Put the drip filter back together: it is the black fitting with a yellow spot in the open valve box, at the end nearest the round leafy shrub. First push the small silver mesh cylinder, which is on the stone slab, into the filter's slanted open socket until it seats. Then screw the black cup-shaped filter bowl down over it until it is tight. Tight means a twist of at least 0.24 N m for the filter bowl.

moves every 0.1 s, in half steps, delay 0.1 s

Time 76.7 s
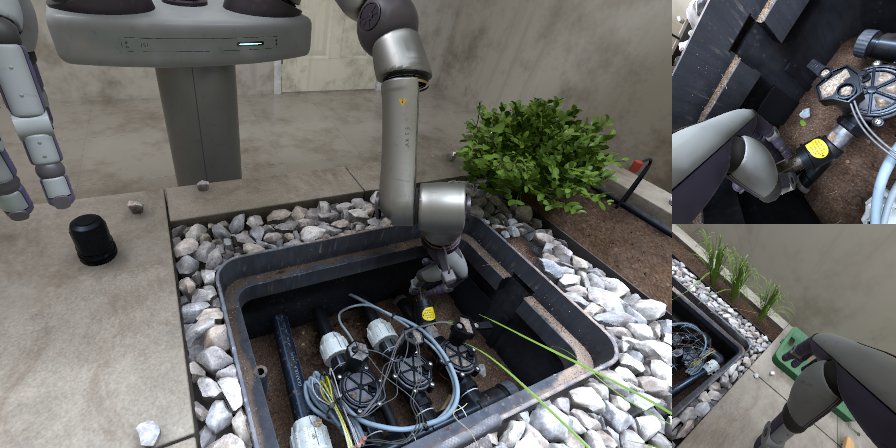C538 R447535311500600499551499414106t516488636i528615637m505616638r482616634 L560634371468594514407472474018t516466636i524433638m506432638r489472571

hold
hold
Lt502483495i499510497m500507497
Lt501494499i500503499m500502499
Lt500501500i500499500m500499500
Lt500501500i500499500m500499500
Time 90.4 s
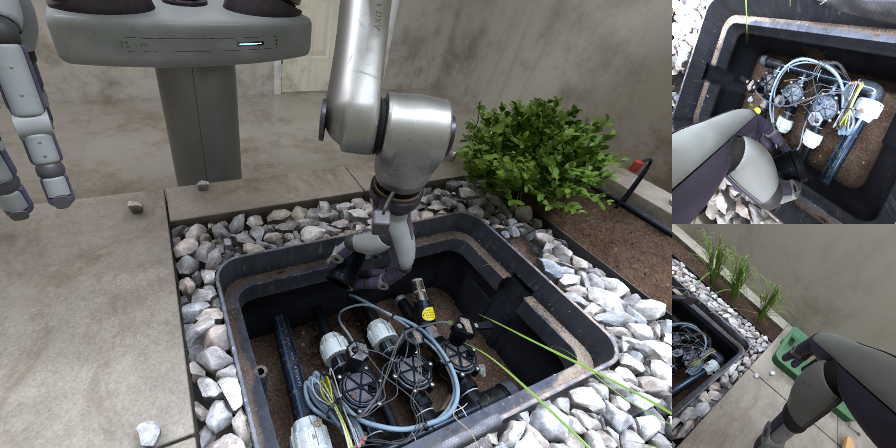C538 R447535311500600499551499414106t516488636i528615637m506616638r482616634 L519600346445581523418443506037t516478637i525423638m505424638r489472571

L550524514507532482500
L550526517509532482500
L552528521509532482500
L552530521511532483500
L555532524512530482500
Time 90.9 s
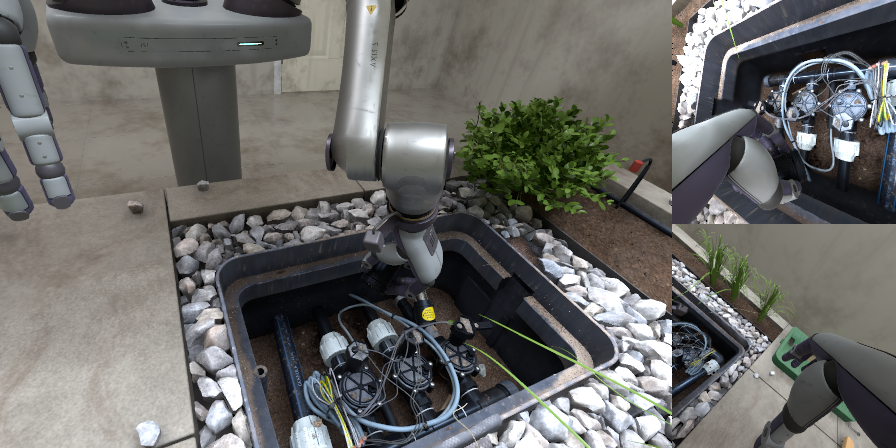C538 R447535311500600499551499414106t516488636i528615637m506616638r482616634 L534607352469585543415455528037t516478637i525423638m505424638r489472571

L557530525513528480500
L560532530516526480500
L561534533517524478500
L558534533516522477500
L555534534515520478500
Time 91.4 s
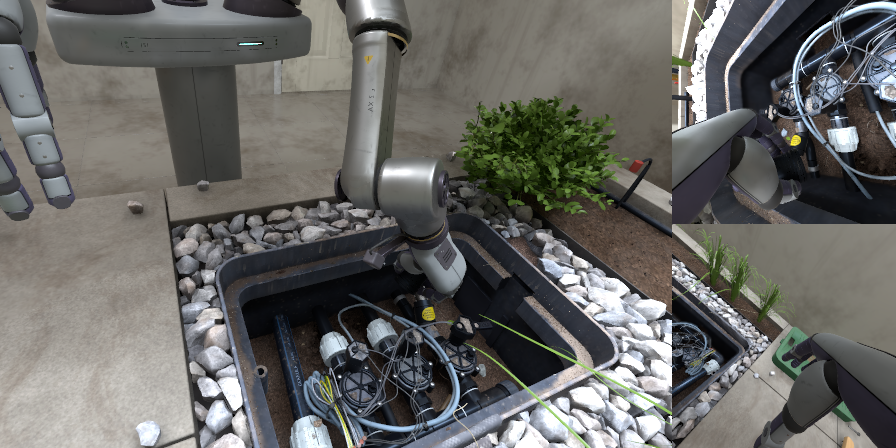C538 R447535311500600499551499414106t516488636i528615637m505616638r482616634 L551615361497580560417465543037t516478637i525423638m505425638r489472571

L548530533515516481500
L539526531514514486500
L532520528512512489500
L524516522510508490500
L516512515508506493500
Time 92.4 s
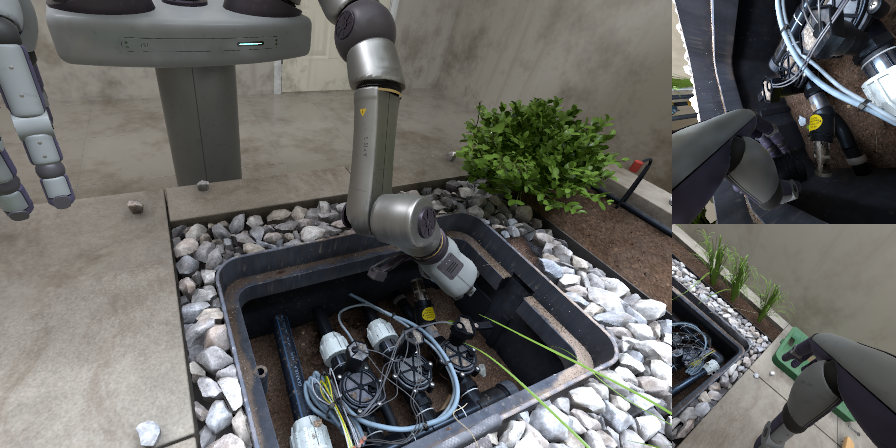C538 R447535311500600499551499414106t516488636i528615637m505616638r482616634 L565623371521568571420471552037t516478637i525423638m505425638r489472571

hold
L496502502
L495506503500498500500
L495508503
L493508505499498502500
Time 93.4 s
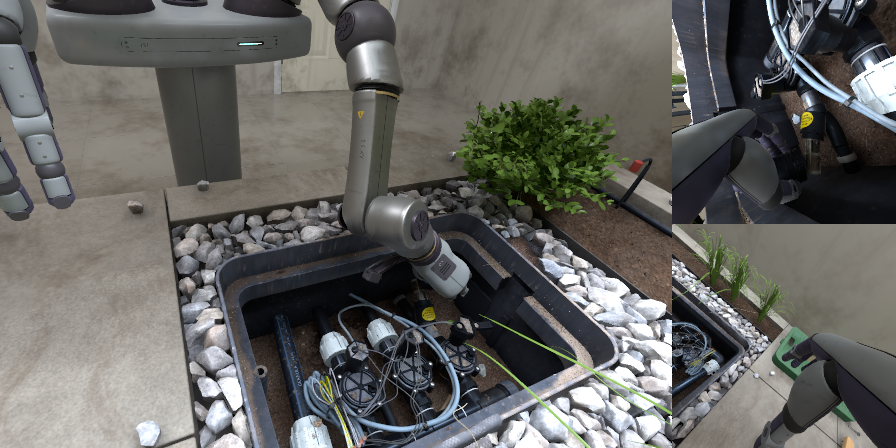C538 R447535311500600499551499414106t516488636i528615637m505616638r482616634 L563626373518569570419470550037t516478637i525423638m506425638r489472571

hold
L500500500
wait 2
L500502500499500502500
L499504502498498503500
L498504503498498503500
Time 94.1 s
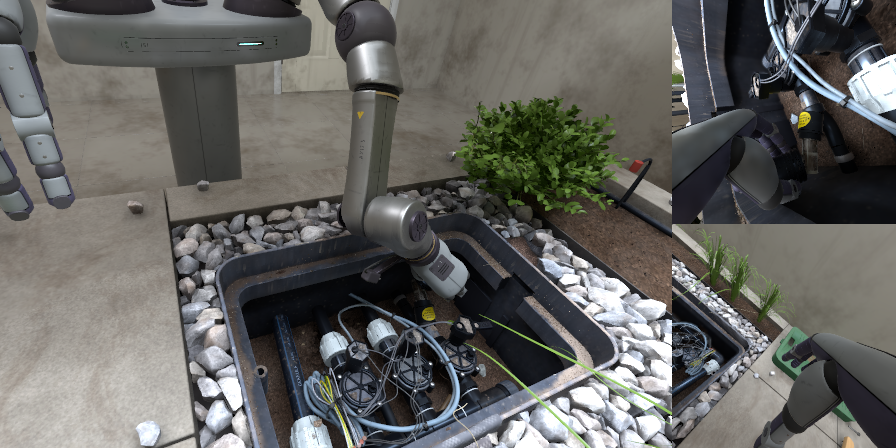C538 R447535311500600499551499414106t516488636i528615637m506616638r482616634 L562627373517570570419470550037t516478637i525423638m506425638r489472571

L498504503498498503500
L500504503496494502500
L499504504494490501500
L499502504493488502500
L500502503492488501500
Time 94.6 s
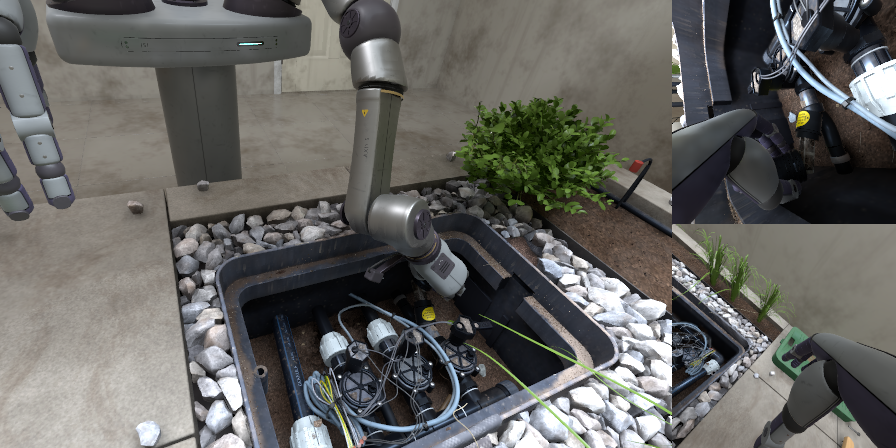C538 R447535311500600499551499414106t516488636i528615637m505616638r482616634 L562628374511573568416470546037t516478637i525423638m505424638r489472571

L500500503492488501500
L499500504493488499500
L502500504494490498500
L501500498502504501500
L500498497
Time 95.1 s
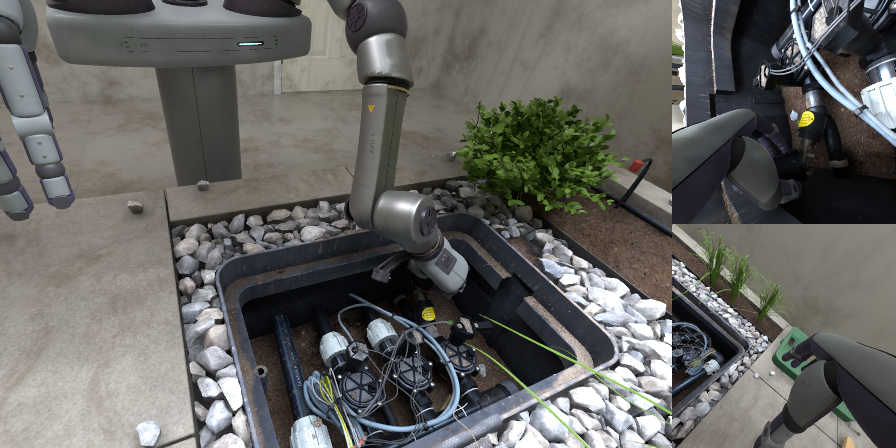C538 R447535311500600499551499414106t516488636i528615637m506616638r482616634 L562629375507576565413472542037t516478637i525423638m506424638r489472571

hold
hold
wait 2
L500500500
L499502502498496499500
L499502502497494498500
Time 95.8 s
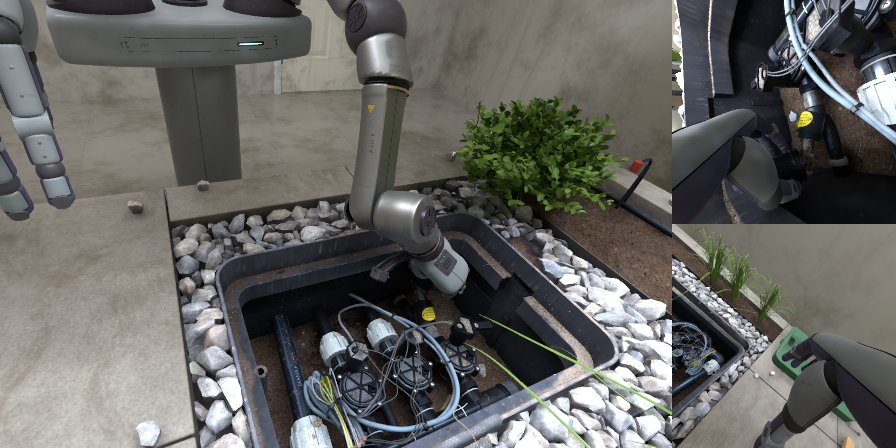C538 R447535311500600499551499414106t516488636i528615637m505616638r482616634 L562629375507576565414472542037t516478637i525423638m505424638r489472571

L499502502497492498500
L499500504494490498500
L498500503493490497500
L499500502495490496500
L499502502498492496500
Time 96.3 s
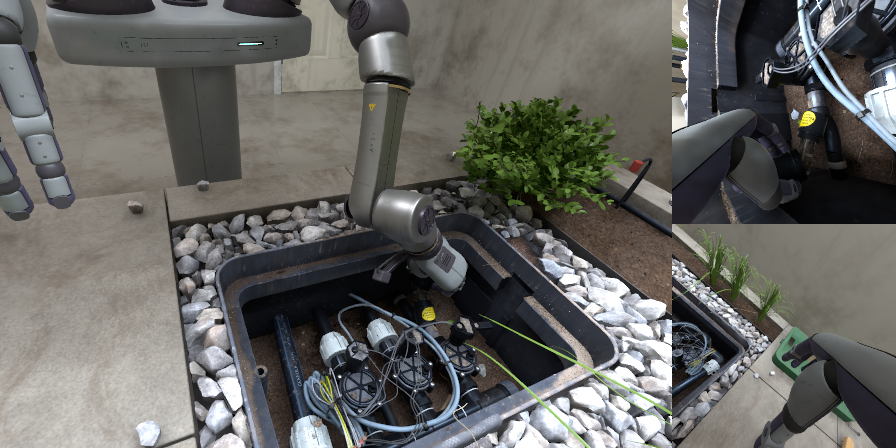C538 R447535311500600499551499414106t516488636i528615637m505616638r482616634 L561629375504579562410476537037t516478637i525423638m505424638r489472571

L499502502498494496500
L498500499498496496500
L498500499
hold
hold
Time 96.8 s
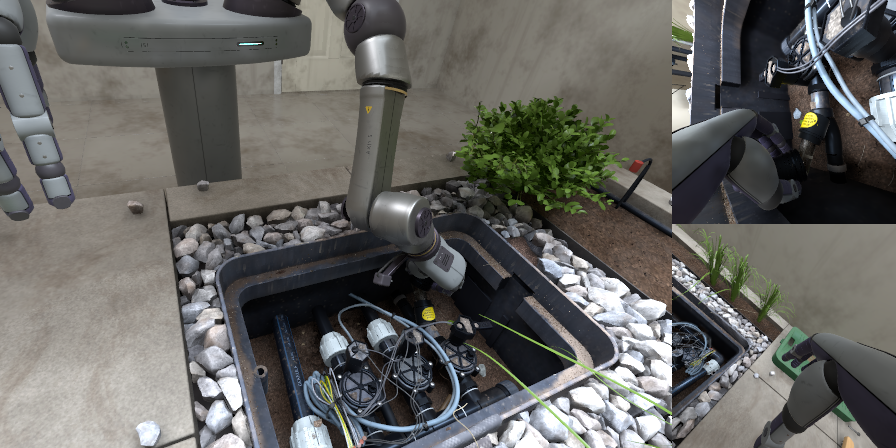C538 R447535311500600499551499414106t516488636i528615637m505616638r482616634 L561629375504579561408479533037t516478637i525423638m505424638r489472571

hold
L500500500501498498500
L498502499500496497500
L498502499498496496500
L501500498498496496500
L498500499500496497500
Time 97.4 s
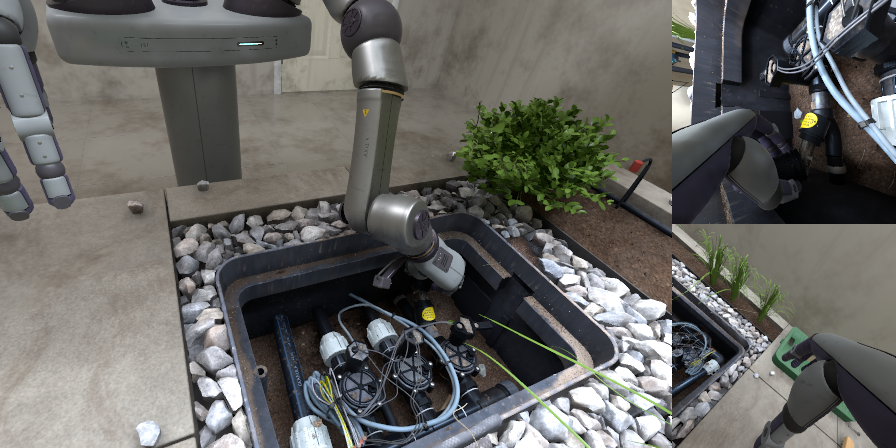C538 R447535311500600499551499414106t516488636i528615637m506616638r482616634 L561630375504580560406482530037t516478637i525423638m506424638r489472571

L498500499500494497500
L500500497498494499500
L501500498498494499500
L500500500497494498500
L500500500496496499500
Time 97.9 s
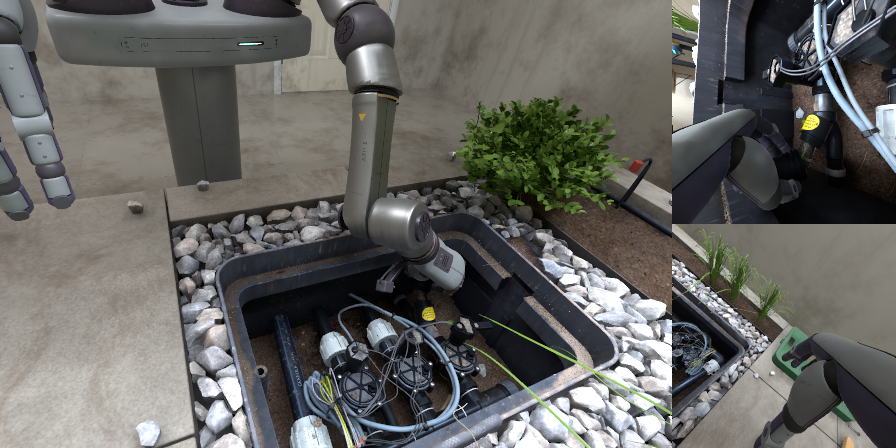C538 R447535311500600499551499414106t516488636i528615637m506616638r482616634 L560630375502580560405484526037t516478637i525423638m506424638r489472571

hold
hold
hold
L501500498500498500500
L501500498496494499500
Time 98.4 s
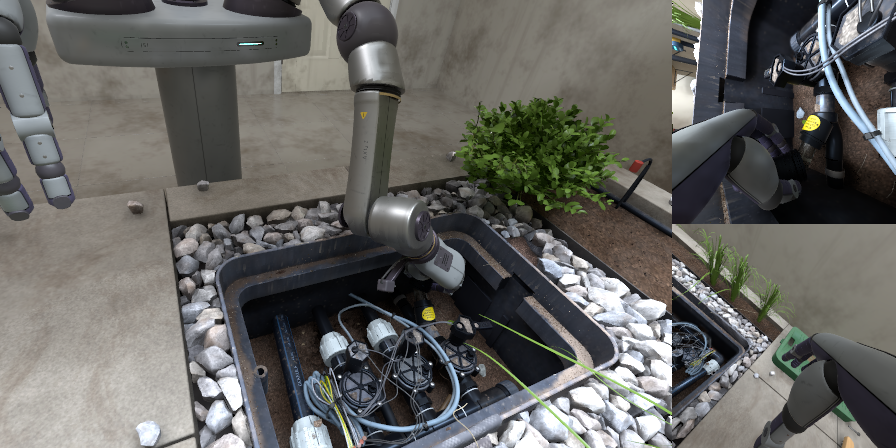C538 R447535311500600499551499414106t516488636i528615637m506616638r482616634 L561630375501581558404484524037t516478637i525423638m505424638r489472571

L501500498493490499500
L502500497493488499500
L500502497492488501500
L501502496490488500500
L500500500503504500500
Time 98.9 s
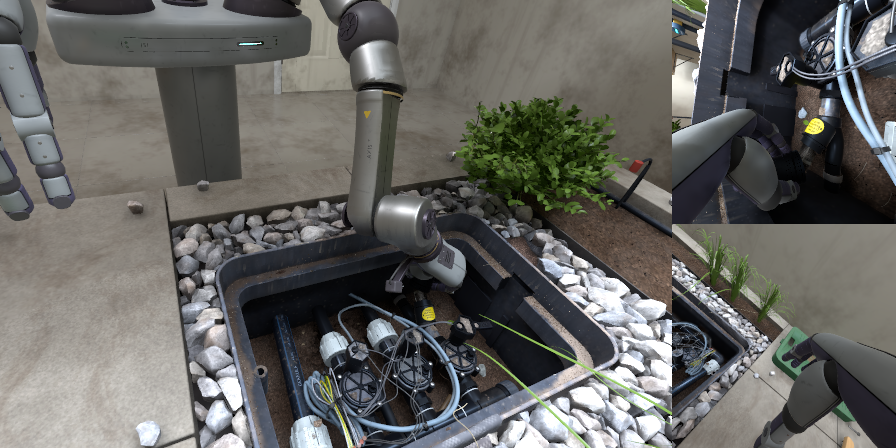C538 R447535311500600499551499414106t516488636i528615637m506616638r482616634 L561630374496585552402486515037t513478637i525425638m505424638r489472571

hold
hold
hold
Lt507458485r500500499
hold
hold
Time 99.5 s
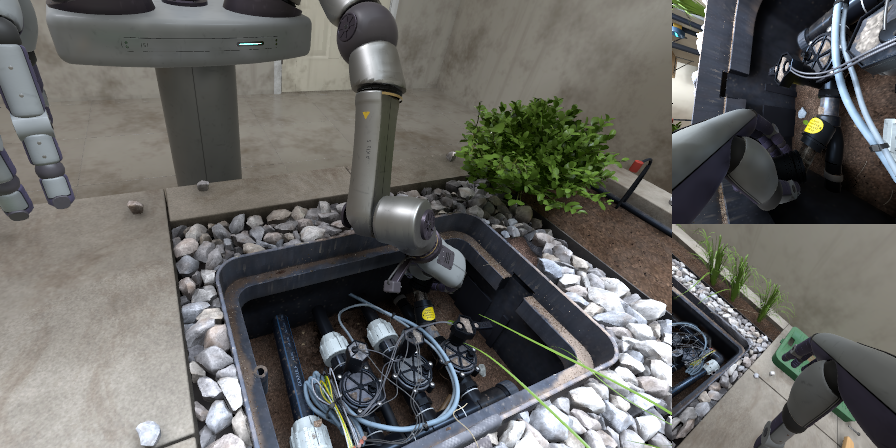C538 R447535311500600499551499414106t516488636i528615637m506616638r482616634 L560630375498583555403485519037t515478637i525424638m506424638r489472571

L501498498
L502498497500502500500
hold
hold
L501498498t508458485
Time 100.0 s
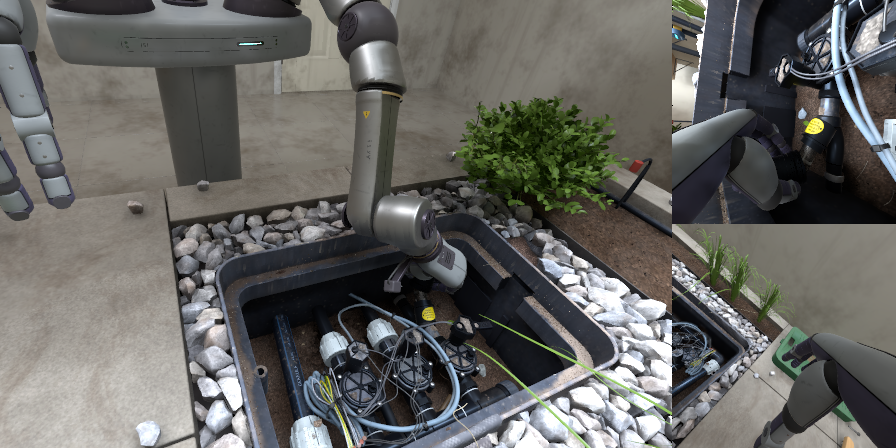C538 R447535311500600499551499414106t516488636i528615637m506616638r482616634 L561630374498583555403485520037t515478637i525424638m505424638r489472570

hold
L501500498
hold
hold
L501498498497498500500
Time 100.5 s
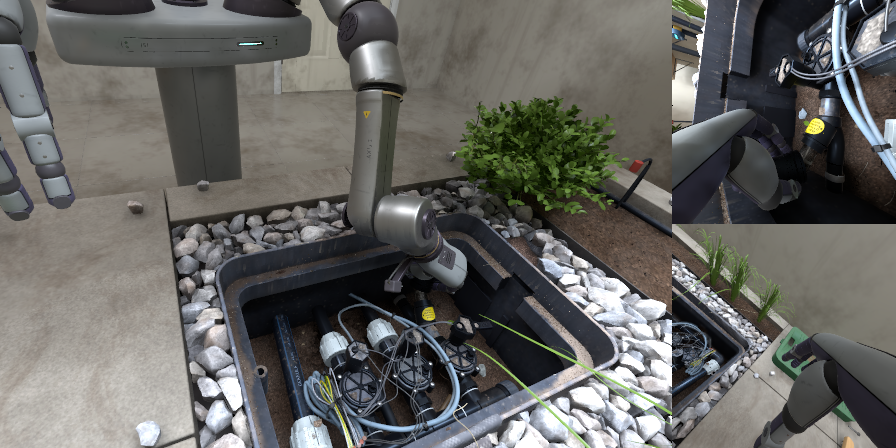C538 R447535311500600499551499414106t516488636i528615637m505616638r482616634 L561630374498583555403485519037t516478637i525424638m505425638r489472570

hold
L502498501498498499500
L500498503498496499500
hold
Lt503457484
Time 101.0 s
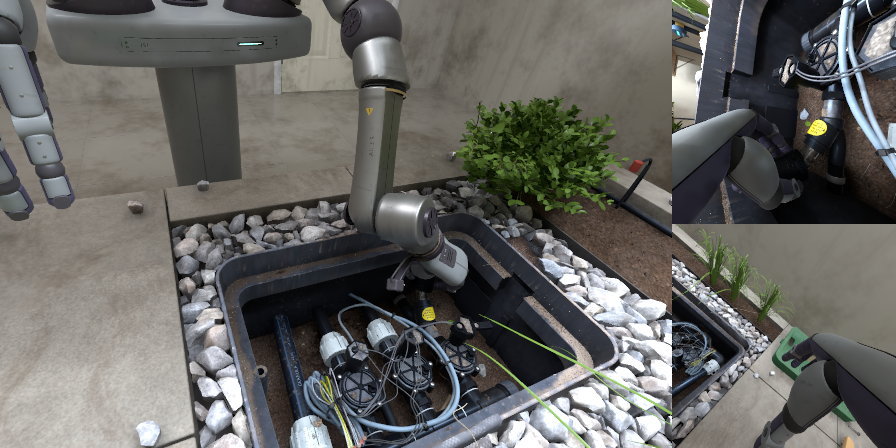C538 R447535311500600499551499414106t516488636i528615637m506616638r482616634 L561629374497584554403486517037t519478637i525424638m506426638r489472570

hold
hold
L500500500497498500500
L500502500497496500500t502458484i498523492
L500502500497496500500
L498504499496494499500
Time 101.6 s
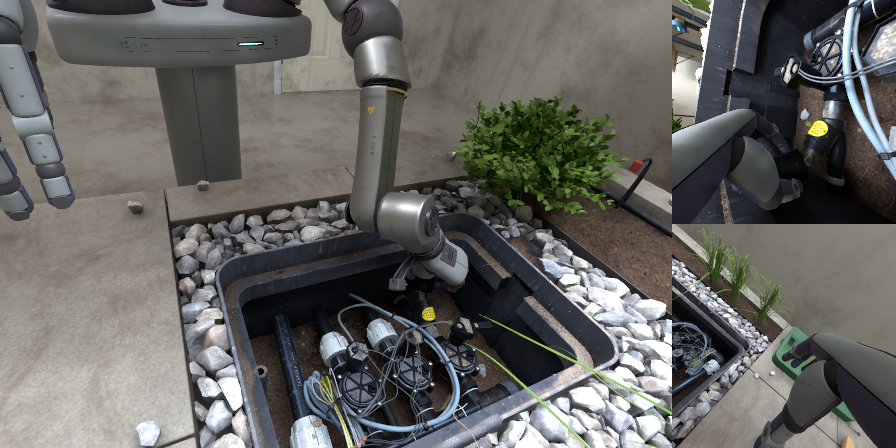C538 R447535311500600499551499414106t516488636i528615637m506616638r482616634 L561630374496585552402486516037t518478637i525424638m505425638r489472570

L500504497494492501500
L500504497494490501500
L501502498494490501500
L500502500494492501500
L501502498494492501500t502458485
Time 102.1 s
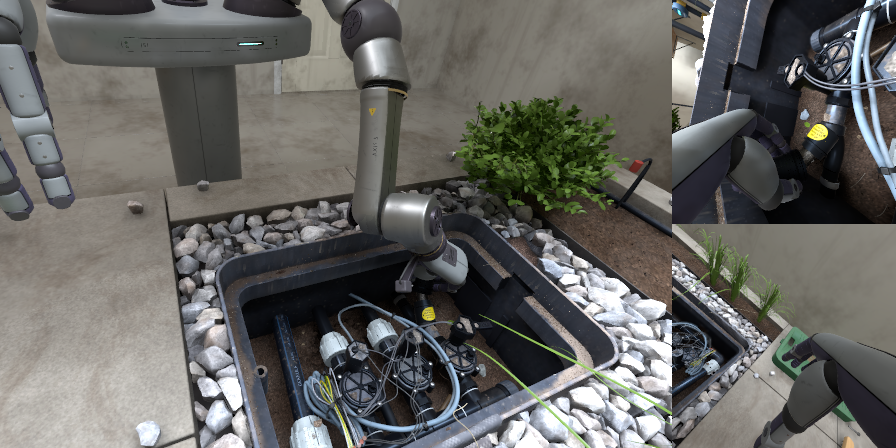C538 R447535311500600499551499414106t516488636i528615637m505616638r482616634 L561631374492588547401486509037t518478637i525424638m505425638r489472570

L500504497494492501500
hold
L500500500497498500500
L500500500
hold
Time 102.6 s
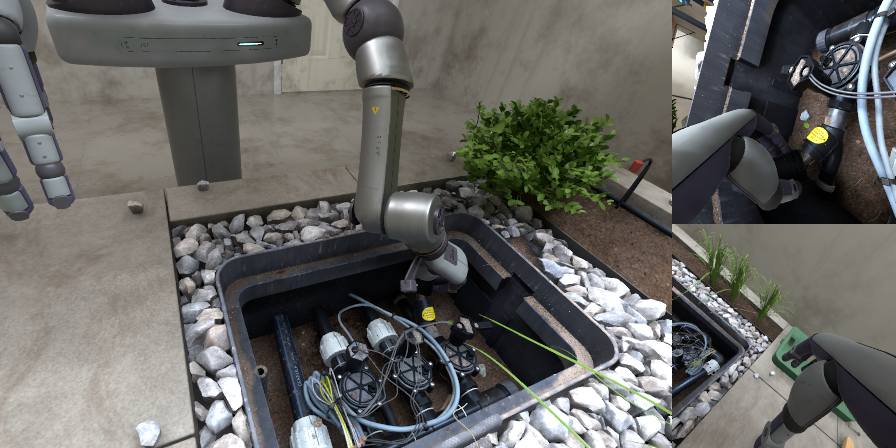C538 R447535311500600499551499414106t516488636i528615637m506616638r482616634 L561631373489589543401486505037t517478637i525424638m505425638r489472570

hold
hold
L499502502
L497504500
L496504502503502500500
L496506502
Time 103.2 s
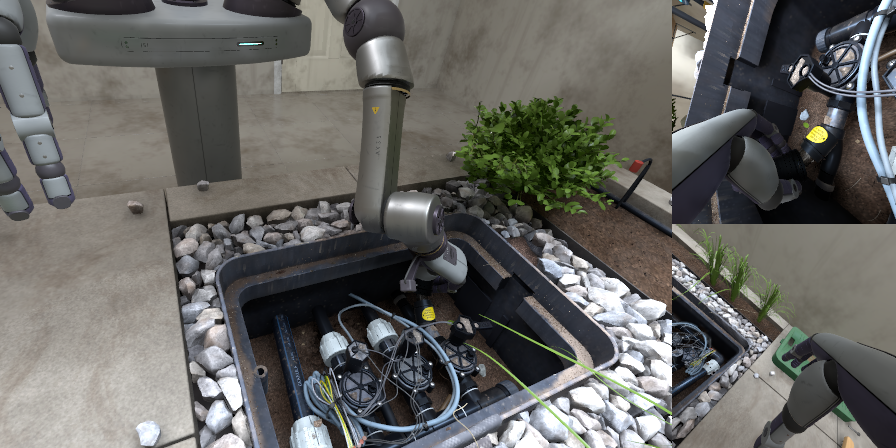C538 R447535311500600499551499414106t516488636i528615637m506616638r482616634 L560632373489589543401486505037t517478637i525424638m506425638r489472570

L496506502
L495508503502502501500
L493508502
L492510504
hold
